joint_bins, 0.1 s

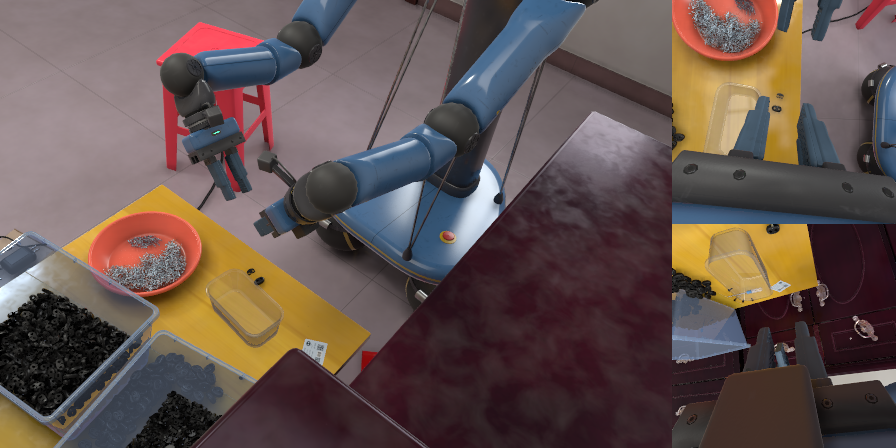R joints -4 46 63 45 -97 110, 692 -22 729, 7 70 -71, -100 10 0, 25. L joints -1 52 55 37 -104 99, 700 78 728, -2 -59 -81, -100 3 0, 31. Torso joints 382. Camera 1203 610 1522, -54 -42 -73, -68 73 9

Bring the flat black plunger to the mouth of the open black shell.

128 128 129 128 127 129 67 128 128 128 128 128 128 84 120
